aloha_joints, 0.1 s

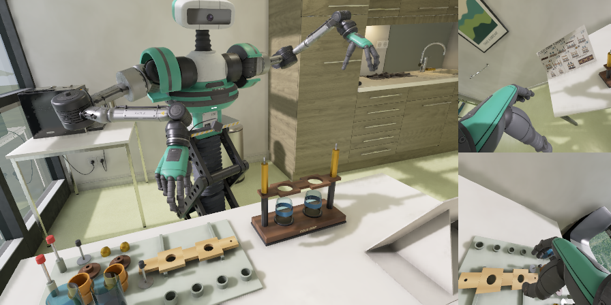R joints 29 77 -37 128 38 -89 91, 422 -357 953, 0 0 -100, 70 -71 0, 60, tips 15 9 124, 23 84 126, 6 84 125, -10 40 66, -22 39 60. L joints 88 98 -56 103 94 -81 6, 410 489 1205, 0 0 -100, -100 1 0, 96, tips 15 12 123, 21 -106 124, 4 -106 125, -13 -107 122, -28 -104 102. Torso joints 307. Base. Camera 952 -597 1309, -74 55 -38, 62 79 -5
[1.537, 1.703, -0.977, 1.797, 1.632, -1.413, 0.110, 1.00, 0.015, 0.012, 0.123, 0.021, -0.106, 0.124, 0.004, -0.106, 0.125, -0.013, -0.107, 0.122, -0.028, -0.104, 0.102, 0.514, 1.351, -0.649, 2.226, 0.657, -1.549, 1.588, 0.62, 0.015, 0.009, 0.124, 0.023, 0.084, 0.126, 0.006, 0.084, 0.125, -0.010, 0.040, 0.066, -0.022, 0.039, 0.060, 0.307, 0.000, 0.000, 0.000]

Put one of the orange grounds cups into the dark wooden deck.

[1.537, 1.702, -0.977, 1.797, 1.631, -1.413, 0.110, 1.00, 0.015, 0.012, 0.123, 0.021, -0.106, 0.124, 0.004, -0.106, 0.125, -0.013, -0.107, 0.122, -0.028, -0.104, 0.102, 0.431, 1.473, -0.642, 2.175, 0.690, -1.439, 1.682, 0.63, 0.015, 0.009, 0.124, 0.024, 0.085, 0.125, 0.006, 0.084, 0.125, -0.010, 0.040, 0.067, -0.021, 0.039, 0.059, 0.307, 0.000, 0.000, 0.000]
